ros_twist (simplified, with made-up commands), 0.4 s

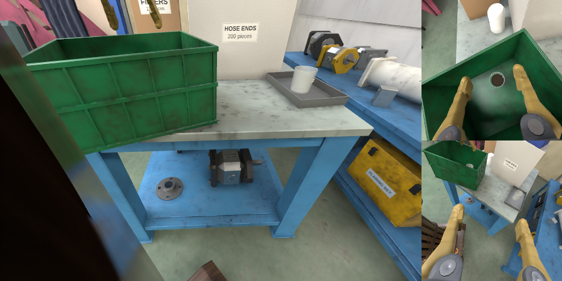R 398 -45 315, 22 81 -54, 97 -24 2, 100. L 321 527 206, 35 54 -77, 84 -54 0, 81. Camera 141 65 232, 51 59 -63, 75 -66 -1

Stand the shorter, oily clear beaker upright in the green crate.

finished: true
